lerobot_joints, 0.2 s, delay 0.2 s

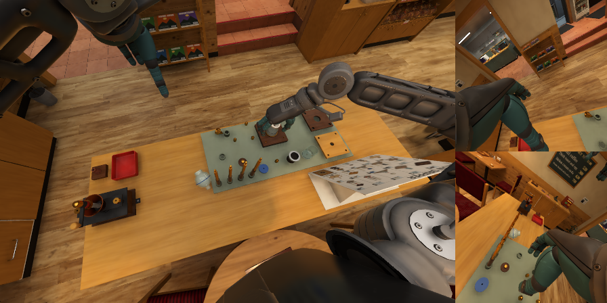R joints 74 99 -77 131 111 -57 -39, 367 -318 323, 0 -4 -100, 43 90 -3, 62, tips 15 8 125, 24 85 126, 7 86 126, -10 40 66. L joints 110 14 -78 89 73 -98 72, 531 -39 563, 0 0 -100, -100 0 0, 96, tips 15 12 123, 21 -106 124, 4 -106 125, -13 -107 122. Torso joints 497. Head -31 67. Camera 210 -30 797, 33 -20 -92, -52 -86 0
{"right_j1.pos": 74.1, "right_j2.pos": 98.7, "right_j3.pos": -76.7, "right_j4.pos": 130.9, "right_j5.pos": 110.7, "right_j6.pos": -57.3, "right_j7.pos": -38.9, "right_grip.pos": 65, "right_thumb_x.pos": 14.7, "right_thumb_y.pos": 8.4, "right_thumb_z.pos": 124.6, "right_index_x.pos": 24.1, "right_index_y.pos": 85.1, "right_index_z.pos": 125.8, "right_middle_x.pos": 6.6, "right_middle_y.pos": 85.8, "right_middle_z.pos": 125.6, "right_ring_x.pos": -10.0, "right_ring_y.pos": 40.3, "right_ring_z.pos": 65.9, "left_j1.pos": 110.1, "left_j2.pos": 14.3, "left_j3.pos": -77.6, "left_j4.pos": 89.1, "left_j5.pos": 73.3, "left_j6.pos": -97.6, "left_j7.pos": 71.9, "left_grip.pos": 100, "left_thumb_x.pos": 15.1, "left_thumb_y.pos": 12.0, "left_thumb_z.pos": 123.1, "left_index_x.pos": 21.1, "left_index_y.pos": -105.7, "left_index_z.pos": 124.2, "left_middle_x.pos": 4.0, "left_middle_y.pos": -106.2, "left_middle_z.pos": 125.3, "left_ring_x.pos": -12.5, "left_ring_y.pos": -106.9, "left_ring_z.pos": 121.6, "t1.pos": 496.8, "pan.pos": -31.0, "tilt.pos": 67.1}

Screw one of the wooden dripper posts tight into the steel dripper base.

{"right_j1.pos": 73.2, "right_j2.pos": 90.7, "right_j3.pos": -75.9, "right_j4.pos": 131.2, "right_j5.pos": 118.5, "right_j6.pos": -66.2, "right_j7.pos": -57.9, "right_grip.pos": 65, "right_thumb_x.pos": 14.8, "right_thumb_y.pos": 8.6, "right_thumb_z.pos": 124.7, "right_index_x.pos": 24.1, "right_index_y.pos": 85.0, "right_index_z.pos": 125.8, "right_middle_x.pos": 6.6, "right_middle_y.pos": 86.4, "right_middle_z.pos": 125.6, "right_ring_x.pos": -10.0, "right_ring_y.pos": 40.3, "right_ring_z.pos": 66.0, "left_j1.pos": 110.1, "left_j2.pos": 14.3, "left_j3.pos": -77.6, "left_j4.pos": 89.1, "left_j5.pos": 73.3, "left_j6.pos": -97.5, "left_j7.pos": 71.9, "left_grip.pos": 100, "left_thumb_x.pos": 15.1, "left_thumb_y.pos": 12.0, "left_thumb_z.pos": 123.1, "left_index_x.pos": 21.1, "left_index_y.pos": -105.7, "left_index_z.pos": 124.2, "left_middle_x.pos": 4.0, "left_middle_y.pos": -106.2, "left_middle_z.pos": 125.3, "left_ring_x.pos": -12.5, "left_ring_y.pos": -106.9, "left_ring_z.pos": 121.6, "t1.pos": 496.8, "pan.pos": -31.0, "tilt.pos": 67.1}
